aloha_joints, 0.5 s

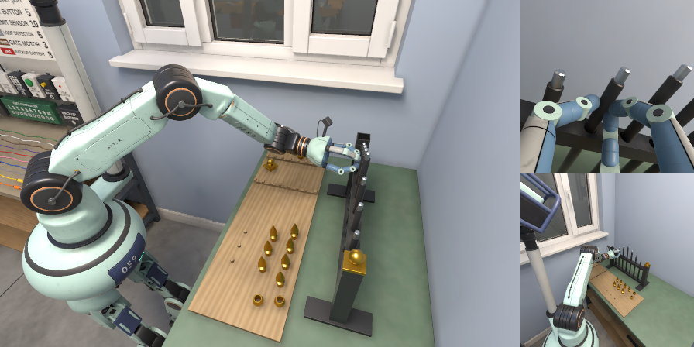R joints -41 54 79 -125 63 -124, 688 368 258, 99 -11 -4, -11 -99 -4, 8, tips 0 -18 146, 7 7 142, -3 7 143. Torso joints 304. Base. Camera 646 -309 787, -27 69 -67, 95 32 -5
[-0.712, 0.944, 1.375, -2.180, 1.099, -2.162, 0.05, 0.000, -0.018, 0.146, 0.007, 0.007, 0.142, -0.003, 0.007, 0.143, 0.304, 0.000, 0.000, 0.000]

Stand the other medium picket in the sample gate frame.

[-0.713, 0.932, 1.378, -2.175, 1.094, -2.171, 0.10, 0.000, -0.021, 0.146, 0.010, 0.008, 0.143, -0.006, 0.008, 0.143, 0.304, 0.000, 0.000, 0.000]
